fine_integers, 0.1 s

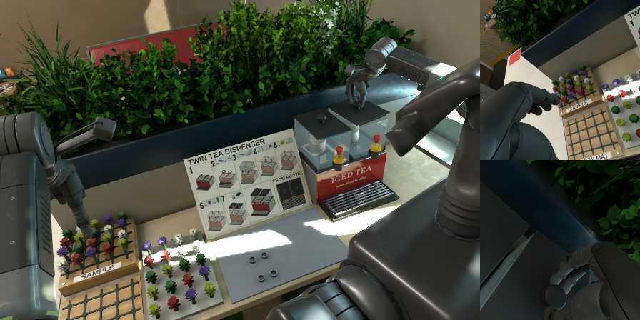R 593 -465 1133, -7 -8 -99, 98 -19 -5, 22, tips 15 28 124, 24 66 125, 6 65 125, -10 43 56, -22 42 51. L 378 463 1314, 0 0 -100, -100 0 0, 96, tips 15 12 123, 21 -106 124, 4 -106 125, -13 -107 122, -28 -104 102. Base. Camera -143 393 1670, 74 -36 -56, -51 -85 -13
59335,-46547,113263,24101,19837,-1557,2233,1474,2814,12411,2448,6594,12498,592,6500,12523,-1001,4320,5581,-2185,4157,5068,37800,46260,131358,22205,-22205,-2,9600,1502,1196,12309,2110,-10564,12424,398,-10618,12530,-1255,-10691,12154,-2814,-10436,10223,0,0,0

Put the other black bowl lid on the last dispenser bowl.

59549,-46370,113072,24117,19849,-1431,767,1725,5428,11501,2153,5251,12038,553,5109,11927,-1013,4346,5569,-2129,4116,5136,37797,46277,131336,22209,-22209,19,9600,1502,1196,12309,2110,-10564,12424,398,-10617,12530,-1255,-10692,12153,-2814,-10436,10223,6,1,0
